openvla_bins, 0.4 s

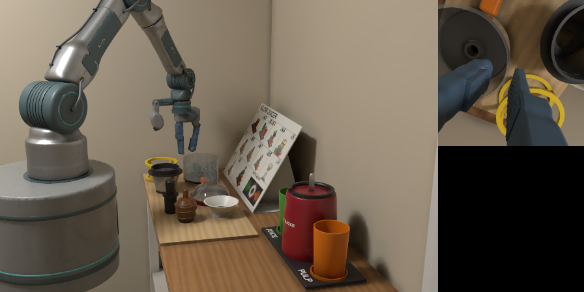R -125 15 1851, 1 97 24, -93 10 -35, 22. Camera 610, 0 -97 -25

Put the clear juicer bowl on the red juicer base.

126 131 133 128 128 129 62
